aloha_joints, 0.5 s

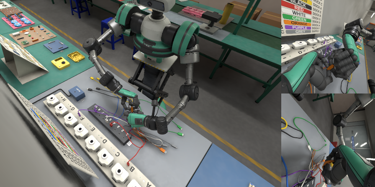R joints 67 23 -74 90 103 -48 -102, 459 141 112, 42 54 -73, -73 68 8, 2, tips 18 33 107, 19 56 109, 6 43 67, -10 40 59, -21 40 54. L joints 30 27 -10 83 92 -91 -9, 459 135 99, -56 -60 -57, -73 69 -1, 3, tips 17 -34 107, 18 -57 110, 7 -45 62, -10 -43 55, -22 -42 51. Torso joints 274. Base. Camera 860 415 796, -58 -34 -74, -56 83 6
[0.525, 0.469, -0.179, 1.445, 1.604, -1.595, -0.152, 0.03, 0.017, -0.034, 0.107, 0.018, -0.057, 0.110, 0.007, -0.045, 0.062, -0.010, -0.043, 0.055, -0.022, -0.042, 0.051, 1.171, 0.395, -1.295, 1.572, 1.802, -0.846, -1.781, 0.02, 0.018, 0.033, 0.107, 0.019, 0.056, 0.109, 0.006, 0.043, 0.067, -0.010, 0.040, 0.059, -0.021, 0.040, 0.054, 0.274, 0.000, 0.000, 0.000]

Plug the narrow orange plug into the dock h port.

[0.523, 0.468, -0.179, 1.448, 1.604, -1.594, -0.151, 0.11, 0.017, -0.028, 0.107, 0.017, -0.066, 0.108, 0.007, -0.044, 0.070, -0.010, -0.041, 0.062, -0.021, -0.040, 0.056, 1.171, 0.393, -1.295, 1.569, 1.802, -0.845, -1.782, 0.00, 0.021, 0.056, 0.092, 0.024, 0.032, 0.091, 0.006, 0.045, 0.062, -0.010, 0.042, 0.056, -0.021, 0.042, 0.051, 0.274, 0.000, 0.000, 0.000]
